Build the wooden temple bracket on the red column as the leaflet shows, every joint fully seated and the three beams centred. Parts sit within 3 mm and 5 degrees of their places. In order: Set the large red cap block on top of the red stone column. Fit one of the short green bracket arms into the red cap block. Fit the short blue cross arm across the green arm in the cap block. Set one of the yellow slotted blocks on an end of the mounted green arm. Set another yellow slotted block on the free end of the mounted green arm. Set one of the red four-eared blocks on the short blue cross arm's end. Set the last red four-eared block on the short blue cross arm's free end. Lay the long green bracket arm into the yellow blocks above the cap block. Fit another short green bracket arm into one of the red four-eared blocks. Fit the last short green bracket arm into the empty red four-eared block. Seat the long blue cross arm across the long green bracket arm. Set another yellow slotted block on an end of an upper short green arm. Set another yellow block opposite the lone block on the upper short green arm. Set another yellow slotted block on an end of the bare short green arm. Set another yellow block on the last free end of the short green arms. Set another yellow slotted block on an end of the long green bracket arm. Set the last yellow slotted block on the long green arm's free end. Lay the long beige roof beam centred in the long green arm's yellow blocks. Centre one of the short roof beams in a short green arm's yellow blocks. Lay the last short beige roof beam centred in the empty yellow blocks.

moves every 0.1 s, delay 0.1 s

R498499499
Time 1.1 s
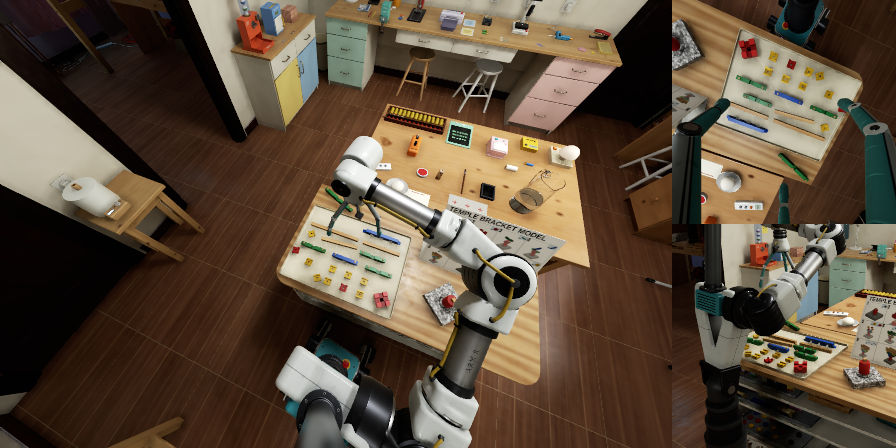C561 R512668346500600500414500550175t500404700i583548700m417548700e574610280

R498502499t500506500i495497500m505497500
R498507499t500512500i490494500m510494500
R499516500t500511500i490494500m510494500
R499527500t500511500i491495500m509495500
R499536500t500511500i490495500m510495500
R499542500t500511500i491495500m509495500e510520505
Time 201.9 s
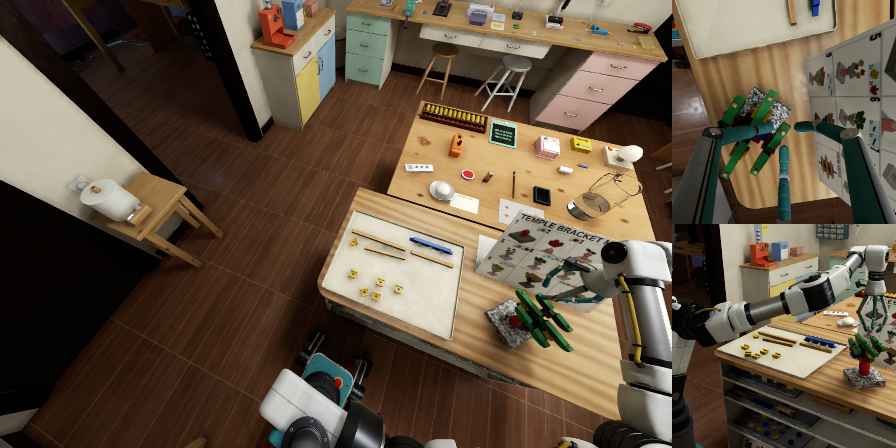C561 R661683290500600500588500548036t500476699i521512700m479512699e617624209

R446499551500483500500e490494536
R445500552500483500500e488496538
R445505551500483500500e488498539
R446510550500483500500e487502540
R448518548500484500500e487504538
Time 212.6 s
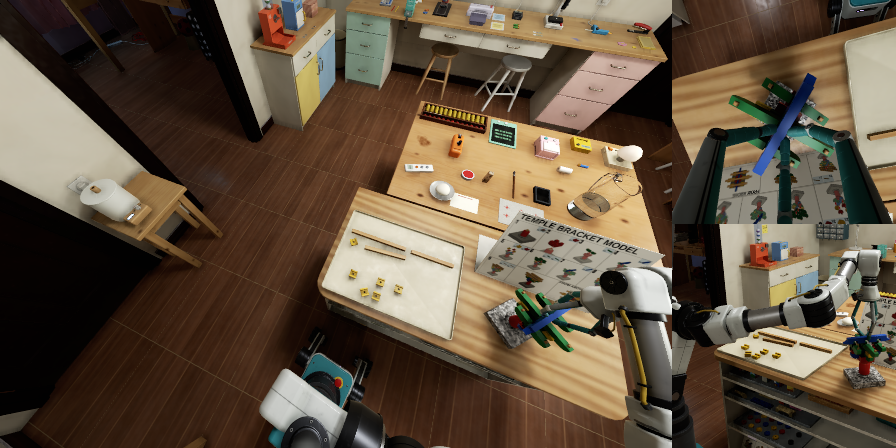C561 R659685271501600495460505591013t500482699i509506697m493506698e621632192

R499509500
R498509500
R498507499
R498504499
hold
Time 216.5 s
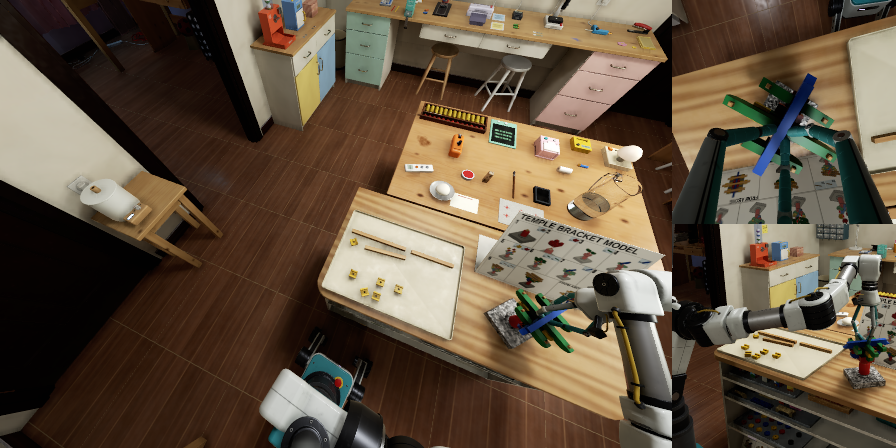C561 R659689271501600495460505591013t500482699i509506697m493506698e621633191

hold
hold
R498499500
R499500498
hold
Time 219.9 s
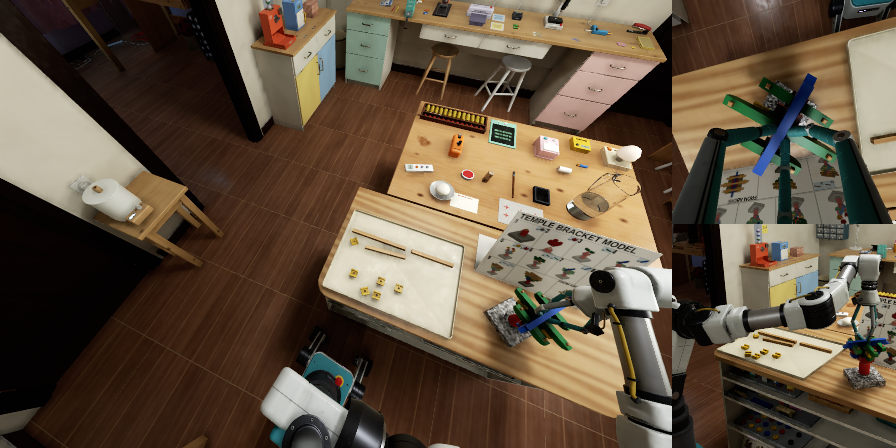C561 R660690272501600494459506591013t500482699i509506697m493506698e622634193

hold
R499498499
hold
R499498498
R499498499
R498498500
R497498502
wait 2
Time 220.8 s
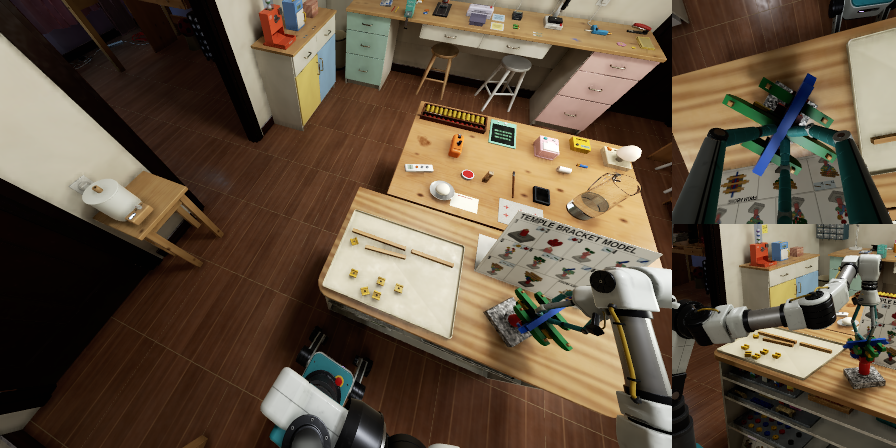C561 R660690272501600494459506591013t500482699i509506697m493506698e622634193

R498499500
R499499499
hold
hold
R499499499500501500500
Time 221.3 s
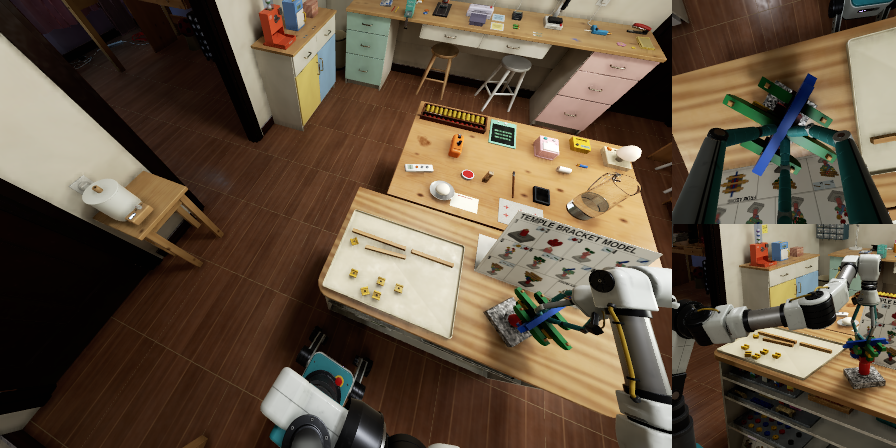C561 R660690273501600494459506591013t500482699i509506697m493506698e622634193

R499499499500502500500t500510497i501496500m501494499
Rt500503499i500499500m500498500
Rt500499500i501500500m499500500
Rt500499500i501500500m498500500
Rt500499500i502501500m497501500
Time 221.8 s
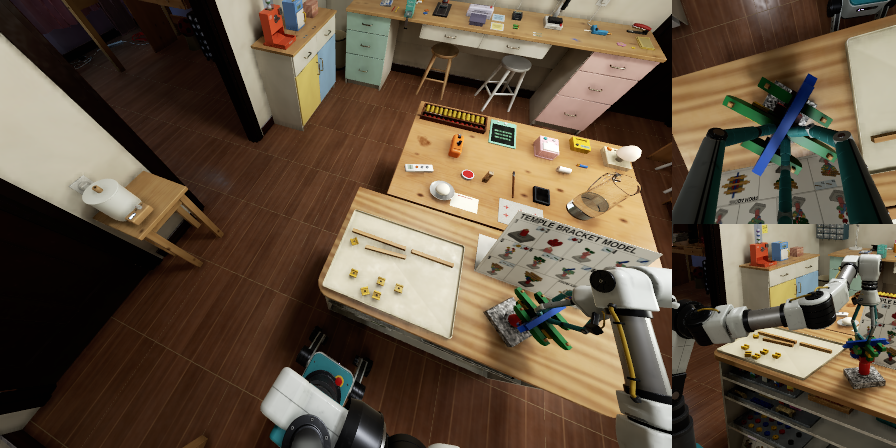C561 R660690272501600494461506592015t500480699i510507698m493507698e622634193

hold
Rt500498500i503501500m497501501
Rt500496500i503501500m496502501
Rm497501500
Rm499500500
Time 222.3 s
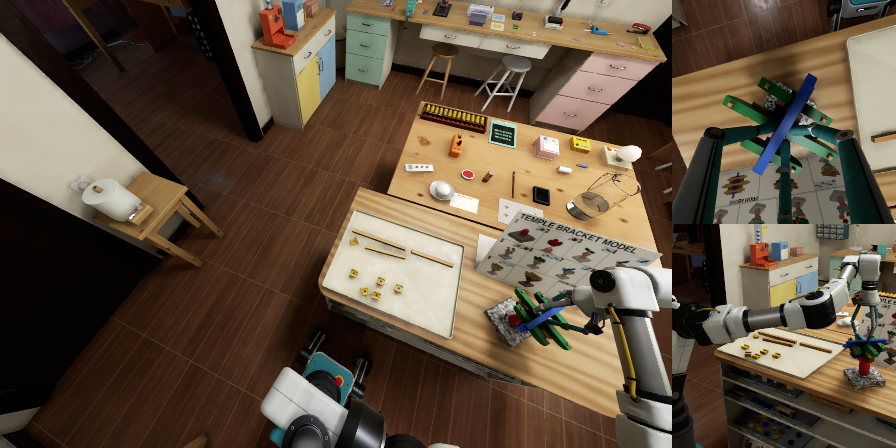C561 R660690272501600494461506592023t500476699i513508697m489509698e622634193

Ri501500500
R498496500t500501500
R498493500
R498486499502500500500
R498479499504500500500t500502500i501501501m498501500
R499477498505500500500i503502501m494502501
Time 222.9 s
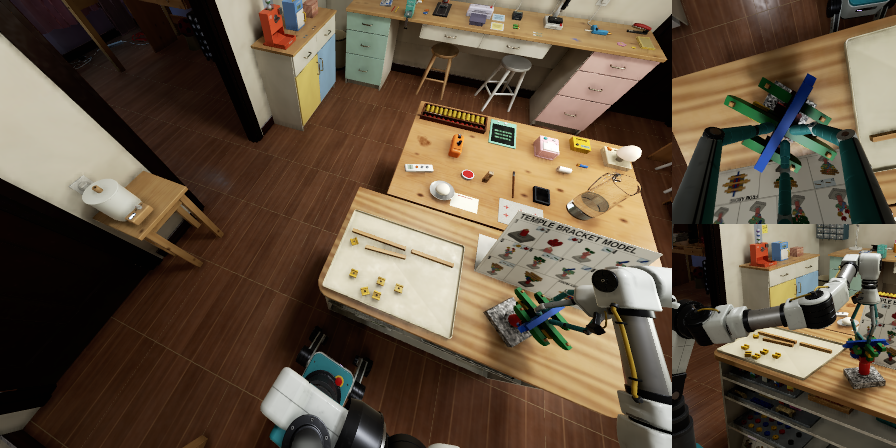C561 R660688272501600496461504592023t500477699i514509698m488509698e622634193

R499478498505500500500i504502501m494502501e498493496
R499485499i503501501m495501501e499495498
Ri502501501
hold
R498497499
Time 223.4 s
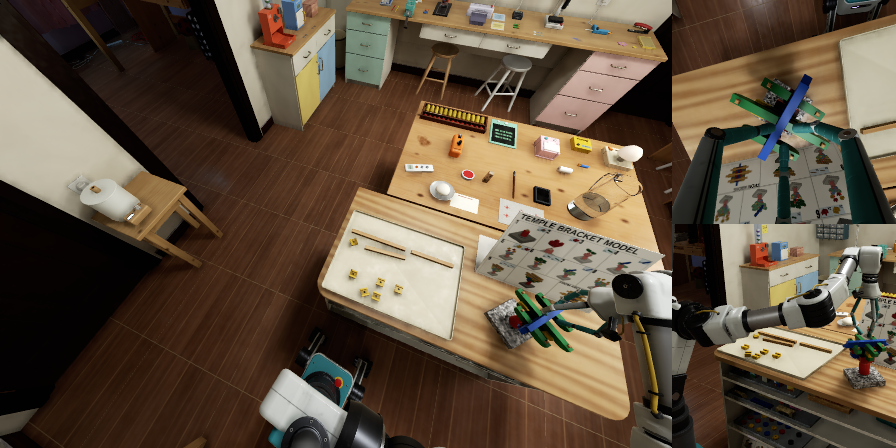C561 R659681271500600500461500592030t500478699i518511699m482510700e621631190

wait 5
R497499500
hold
hold
hold
hold
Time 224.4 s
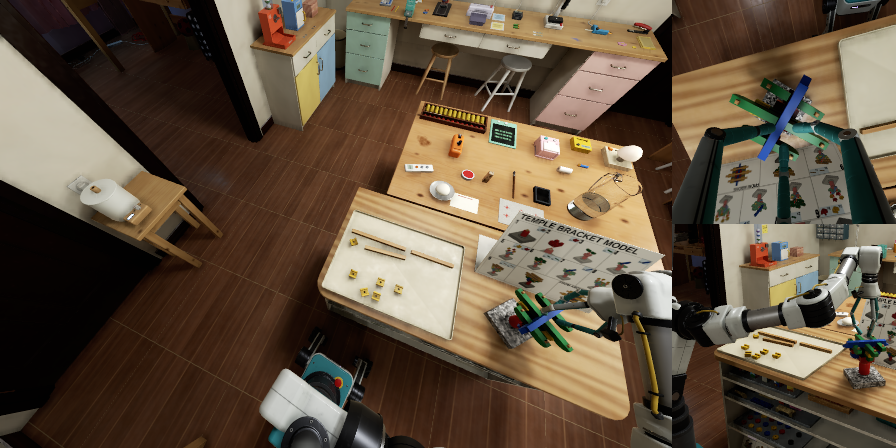C561 R659681271500600500461500592030t500478699i518511699m482510700e621631190

R497499494
R495500488
R492501476
R488502466
R486504459
R485507457
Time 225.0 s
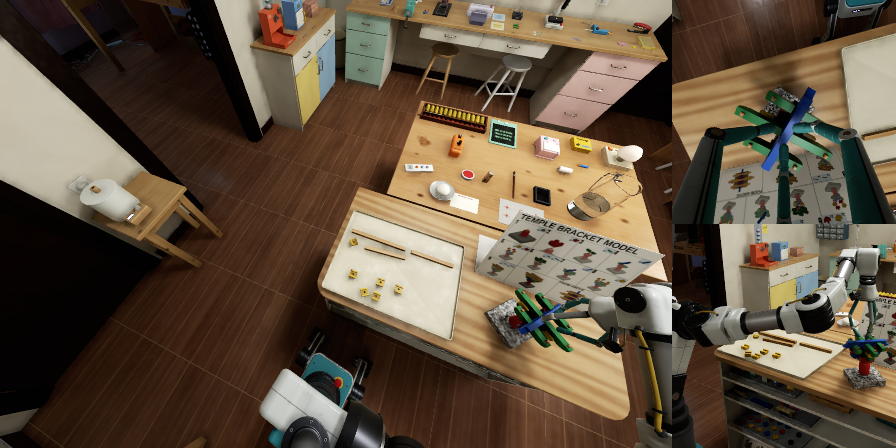C561 R656683263501600500461500592030t500478699i518511699m482510700e621634180

R487512464500500501500
R490518474
R494521485
R496520493
R498515497
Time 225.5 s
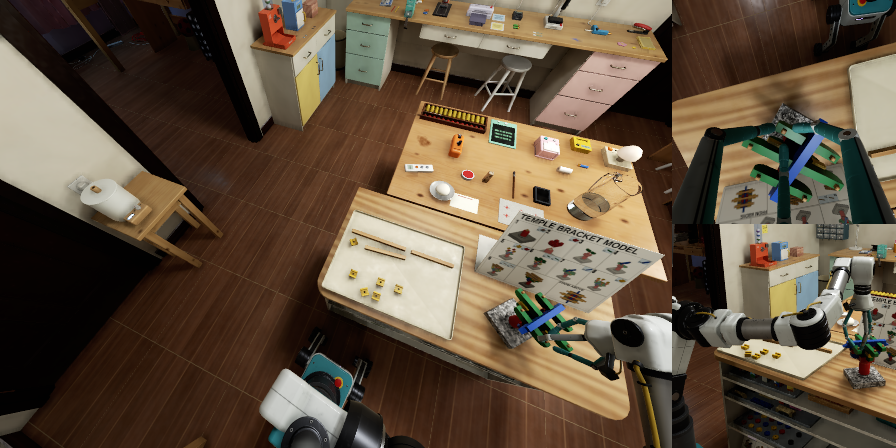C561 R653689253500600500461500592030t500478699i518511699m482510700e620640170

R498510499
hold
hold
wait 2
R498499501
hold
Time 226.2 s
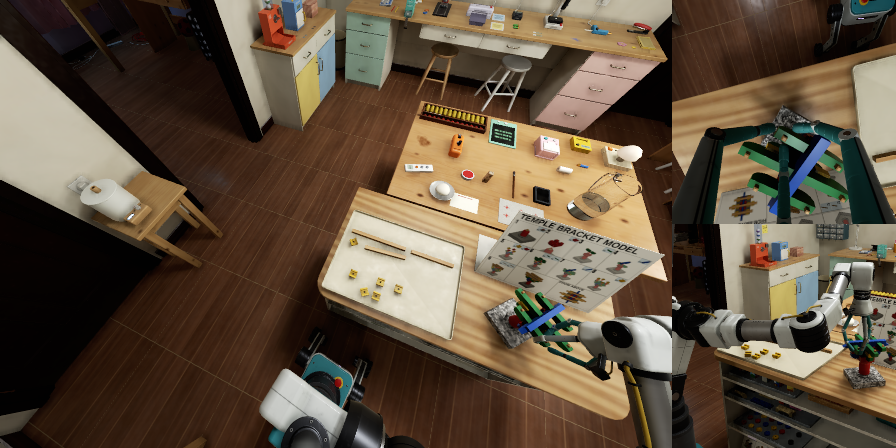C561 R653692253500600500461500592030t500478699i518511699m482510700e620641170

R498499502
R498498502
R498498502
R498498502
R498498502
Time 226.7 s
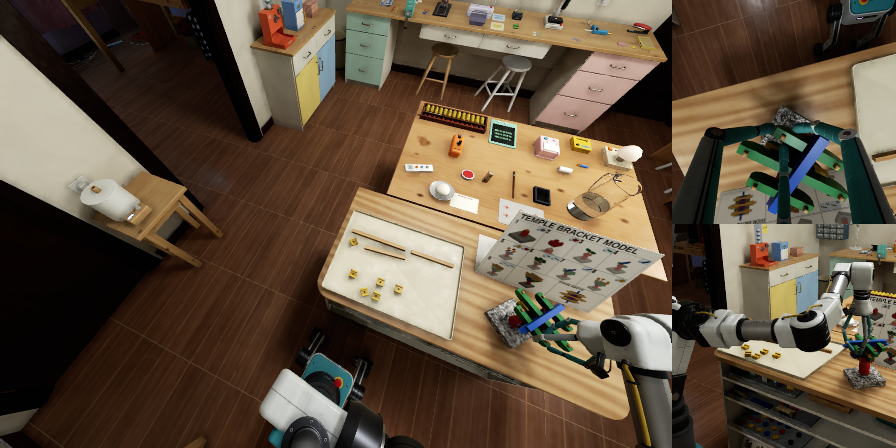C561 R653692254500600500461500592030t500478699i518511699m482510700e620641170

R499498502
hold
R499499501
hold
hold
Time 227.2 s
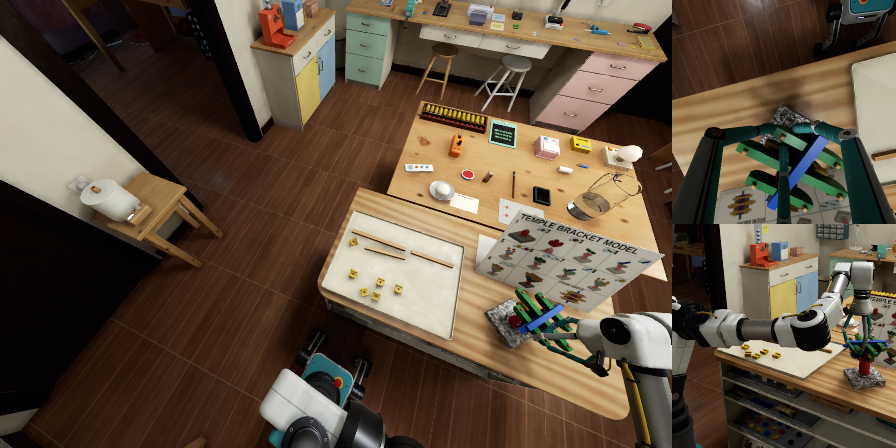C561 R653692255500600500461500592030t500478699i518511699m482510700e620641171

hold
R498497499
R499496499
R499491498e498495501
R499485498
R499477499
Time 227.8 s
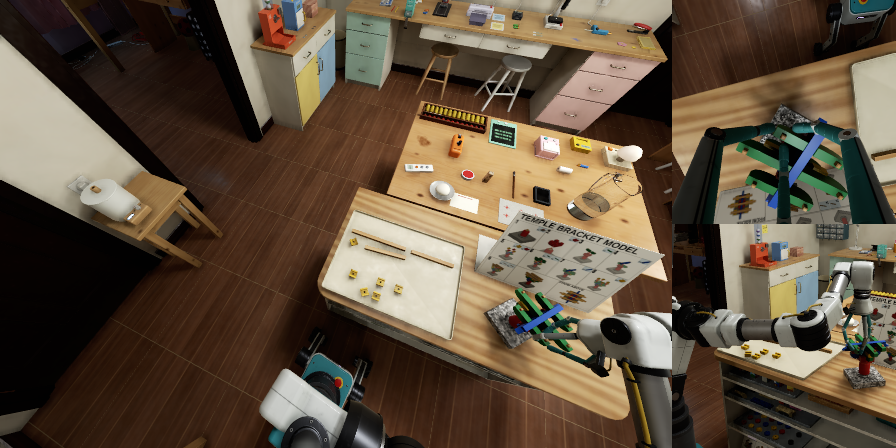C561 R653692254500600500461500592030t500478699i518511699m482510700e620641171

R498472499
R498473500
R498477499
R498484499
hold
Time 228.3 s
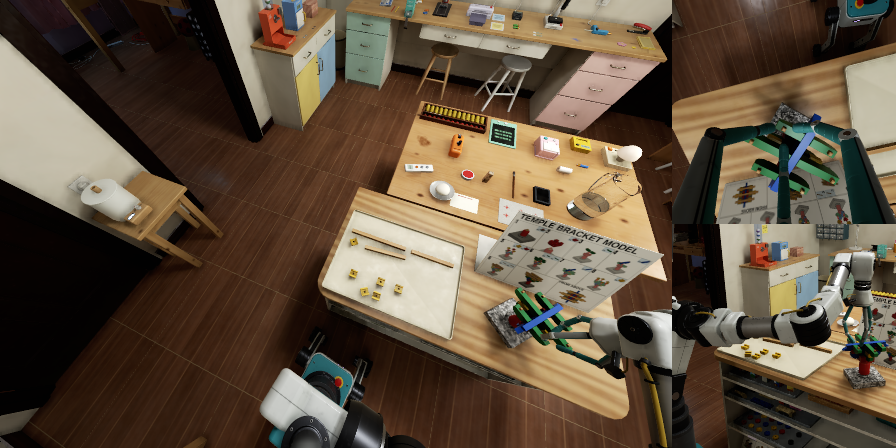C561 R653683255500600500461500592030t500478699i518511699m482510700e620637173

hold
hold
R499498500
hold
R498499500t500497500i503501500m497502500
R492499503500499500500t500494500i506503500m494503500
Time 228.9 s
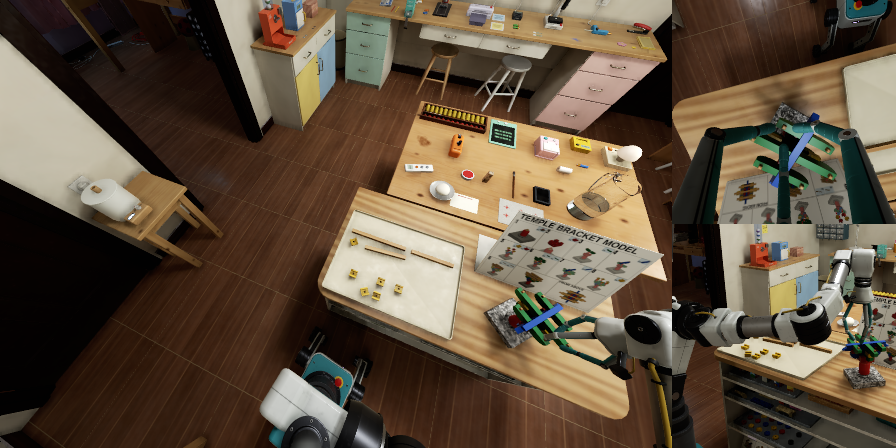C561 R653681254500600500461500592032t500478699i519511699m481511700e620637173

R484500507500497500500m495503500
R470500514500493500500
R456501521500490500500
R444501526500487500500e501495511
R436502530500486500500e500491512
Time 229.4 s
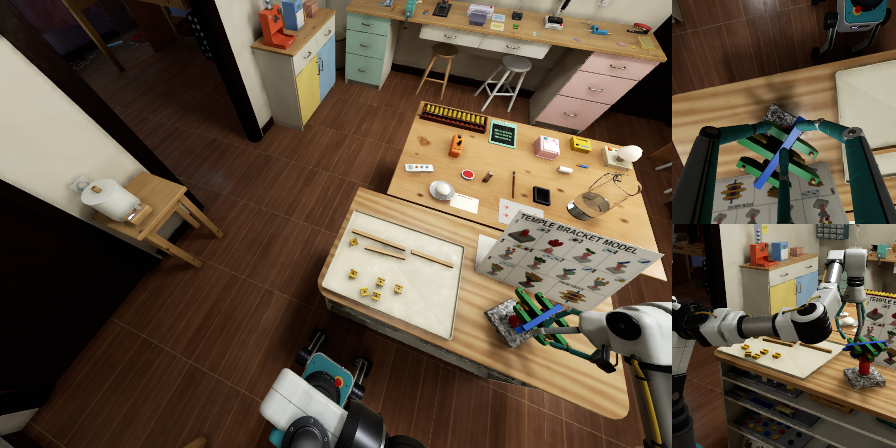C561 R642682260500600500453500588043t500472699i524514699m476514700e620637175

R433503531500485500500
R432503532500485500500
R432506531500485500500
R433510531500485501500
R435517530500485501500e501493528
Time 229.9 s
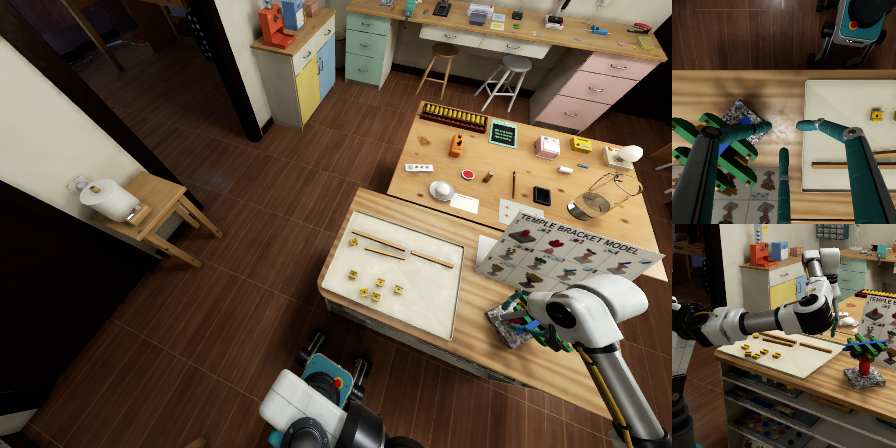C561 R617684272501600500436501577043t500472699i524514699m476514700e620631183

R436523530501485501500e500493530
R437528529501486501500e499493533
R438532528500486501500
R439532529500486501500
R439532528500486500500
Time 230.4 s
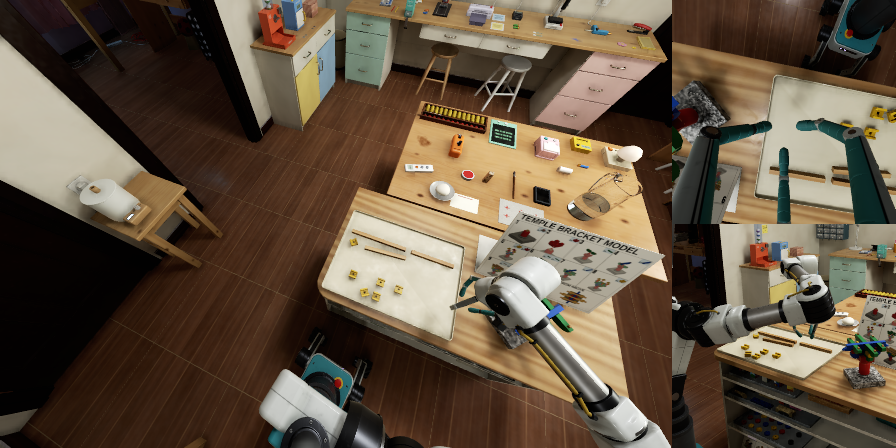C561 R596693282500600500424501565043t500472699i524514699m476514700e620629193

R438532528501486500500
R438533528501486500500e493503549
R439533529501486501500e490502551
R440532528501487501500
R445532525500488501500
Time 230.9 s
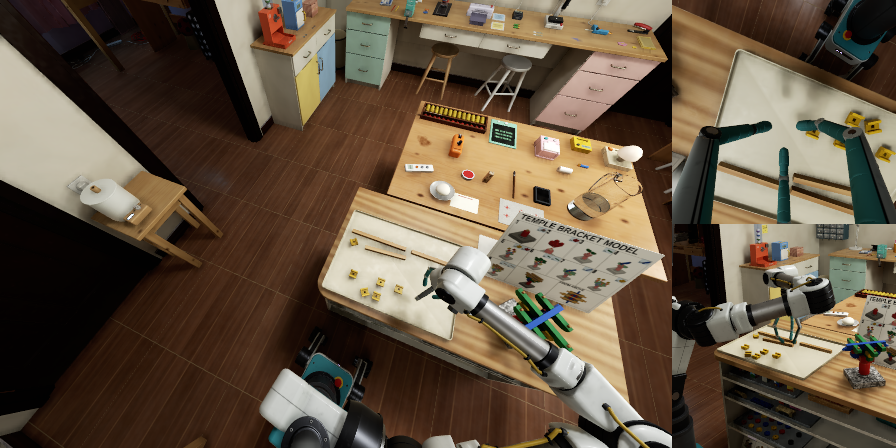C561 R574706294501600500413501550043t500472699i524514699m476514700e619629212

R452531522500489500500
R465526516
R477519509501495500500
R488512504
R495505501
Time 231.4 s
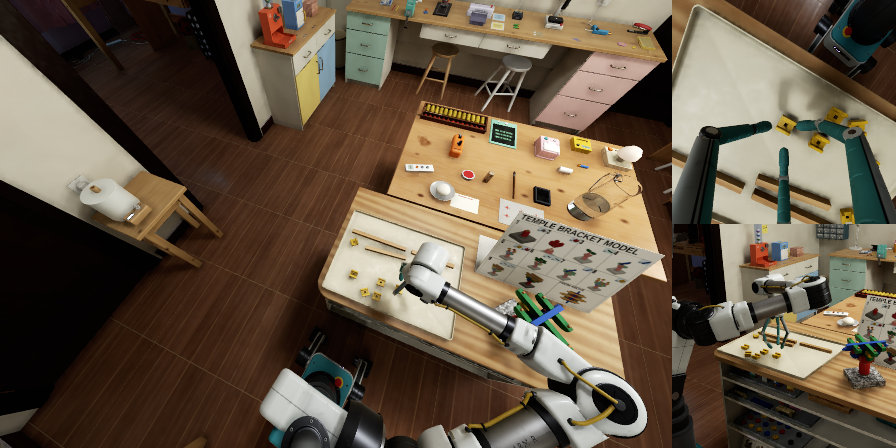C561 R559717301501600500408501539043t500472699i524514699m476514700e614632229

hold
hold
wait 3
R499503500
R499507500
R499516499e501506501
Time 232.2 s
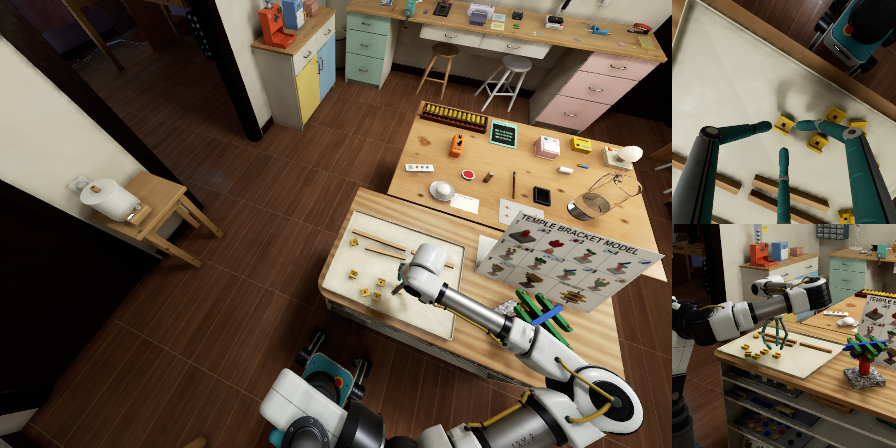C561 R559719301500600500408500539043t500472699i524514699m476514700e615633230

R498522499e501510503
R498525499
R499523500
R499518500
R499511500
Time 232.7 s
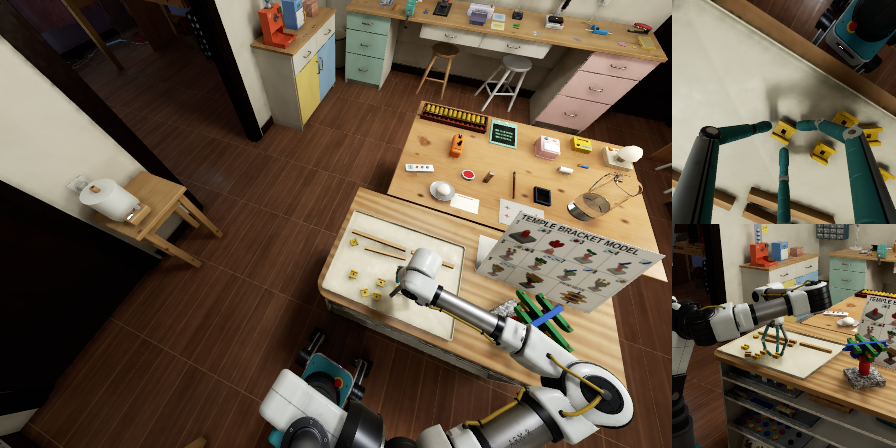C561 R558726301500600500408500539043t500472699i524514699m476514700e614636230

hold
R499502500
hold
Rt500503500i498499500m503499500
Rt500508500i493496500m508496500
